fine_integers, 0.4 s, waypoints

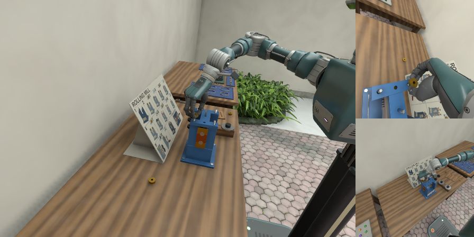R 526 -10 997, -1 -3 -100, 62 78 -3, 18, tips 15 31 124, 24 62 125, 7 65 124, -10 43 56, -22 42 51. Base. Camera 473 690 1362, 15 -86 -49, -97 -22 8
52625,-974,99704,10323,29658,-523,1786,1486,3094,12398,2364,6249,12459,659,6510,12420,-1036,4342,5555,-2194,4151,5087,0,0,0

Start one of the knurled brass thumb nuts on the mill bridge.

52578,-916,99225,10322,29659,-516,280,1563,4556,11965,2261,5636,12282,630,5681,12103,-1059,4374,5532,-2151,4147,5086,-4,6,0
